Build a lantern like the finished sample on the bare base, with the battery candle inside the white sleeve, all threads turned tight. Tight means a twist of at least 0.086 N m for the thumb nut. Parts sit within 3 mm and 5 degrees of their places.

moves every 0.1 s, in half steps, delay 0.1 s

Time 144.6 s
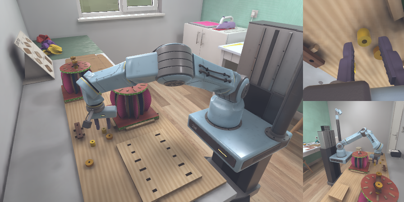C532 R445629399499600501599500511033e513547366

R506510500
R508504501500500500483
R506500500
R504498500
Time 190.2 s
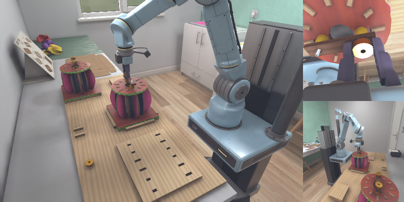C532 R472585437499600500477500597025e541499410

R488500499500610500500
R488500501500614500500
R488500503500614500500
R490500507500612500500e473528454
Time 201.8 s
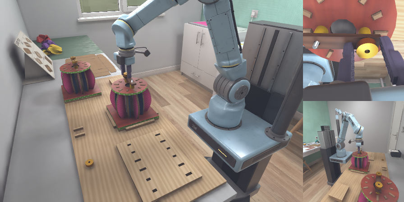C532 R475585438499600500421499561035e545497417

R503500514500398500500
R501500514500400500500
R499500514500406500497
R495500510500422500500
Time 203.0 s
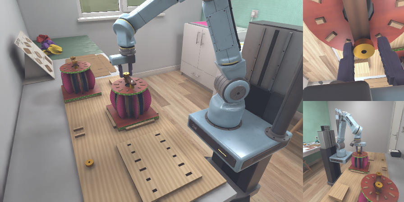C532 R474585442499600501407500462030e545497423

R501500490500578500500
R501500488500594500500e498502474
R499500488500600500500
R497500488500602500493
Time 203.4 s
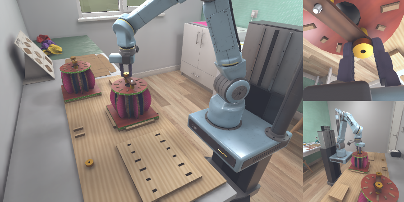C532 R474585440499600500404499528025e544497418

R495500490500604500504
R493500492500602500500
R492500494500608500500
R490500495500610500500e486510467
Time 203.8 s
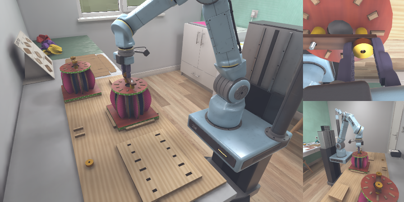C532 R473585438499600500454500589024e542499413

R490500497500610500500e482512463
R488500499500612500500e480516463
R488500501500612500500
R490500503500612500500
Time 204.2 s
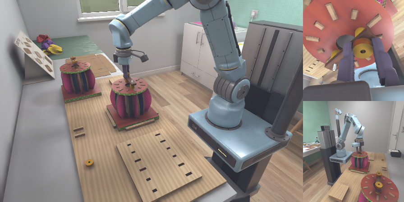C532 R470585438499600500536500593024e538502405

R492500505500602500500
R494500506500588500500
R494500506500580500500e478522463
R496500506500576500500
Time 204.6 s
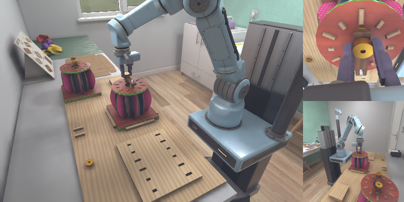C532 R469585439499600500588501548024e534506397

R498500506500576500500
R499500508500574500500
R499500508500574498500
R501500508500576500500
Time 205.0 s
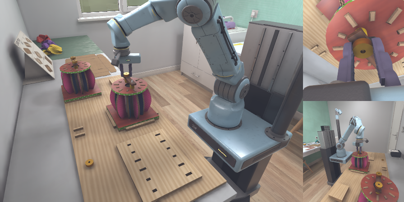C532 R468585441499600500600501492024e529511391

R501500508500576500500e476534464
R503500508500576500500
R504500506500576500500
R506500506500576500500
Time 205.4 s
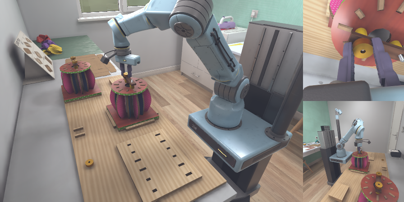C532 R469585442499600500579501438024e524519384

R506500504500564500500
R504500504500544500500
R502500502500530500500
R502500502500526500500
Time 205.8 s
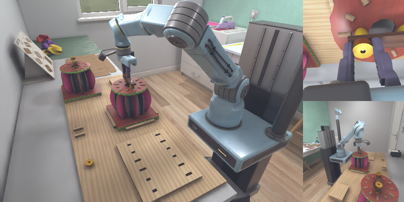C532 R470585443499600500551501414024e521523380

R502500502500526500500
R502500502500526500500
R502500502500526500500
R502500502500526500500
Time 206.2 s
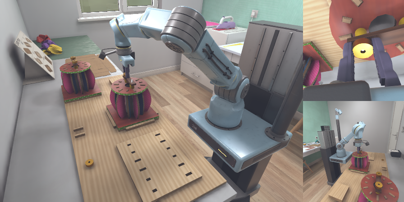C532 R470585443499600500533500406024e520526378

R502500500500526500500
R504500500500526500500e489520487
R504500500500526500500
R502500500500526500500
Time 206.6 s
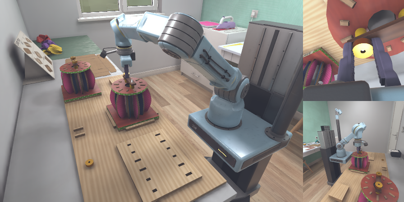C532 R471585443499600500515500401024e518530376

R502500500500526500500
R502500500500526500500
R498500500500492500500
R498500500
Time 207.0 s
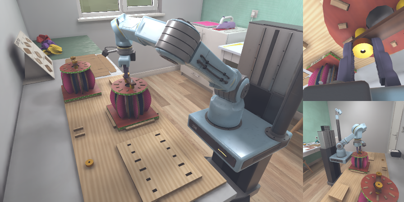C532 R471585443499600500506500400024e517531375

hold
hold
hold
R504500500500526500500
R506500500500552498500
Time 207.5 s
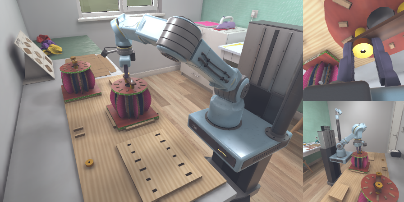C532 R471585443499600500506500400024e516532375

R506500498500562498500
R506500498500560500500
R504500498502538500500
hold
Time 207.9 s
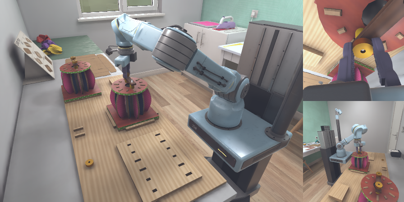C532 R473585443500600500465500406024e513539372

hold
R500500498500502500512
hold
hold
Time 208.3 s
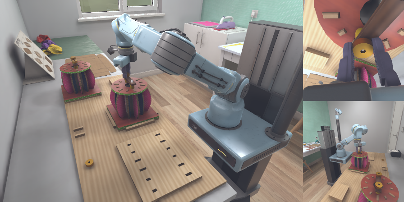C532 R473585443500600501462500407031e513539372

hold
R500500500
R502498502
R502494506
R502484506
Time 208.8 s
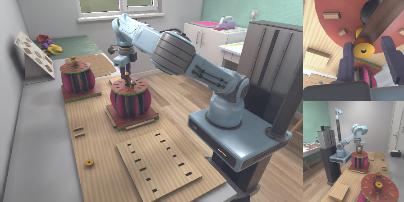C532 R473584444500600501462501407037e513539372

R500476500
R498468494500496500500
R493464484500490500500
R483476455500474500500
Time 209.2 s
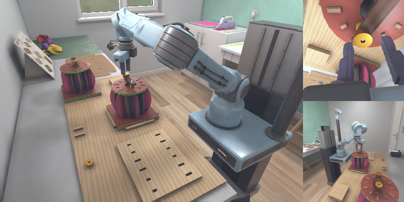C532 R472578442500600501465501406037e516534373

R471492424500456500500
R462500403500444500500
R457502393500440500503
R455508389500438500500
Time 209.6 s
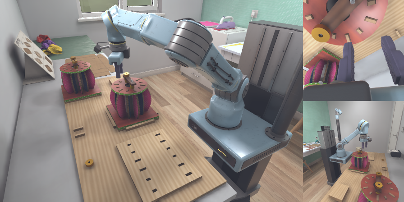C532 R465577422499600501504501400038e524531366

R455522389500436500500e520510469
R457548389498434500500e510526467
R457574389500436500500
R455590387500436500500
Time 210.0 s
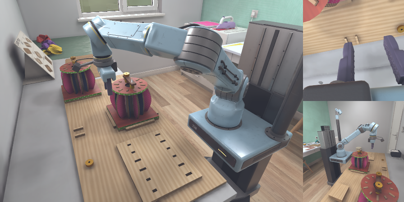C532 R455587398500600501551501414040e527537359

R455594385500436500500
R455596389498436500500
R457594393498438500500
R456592397500440502500
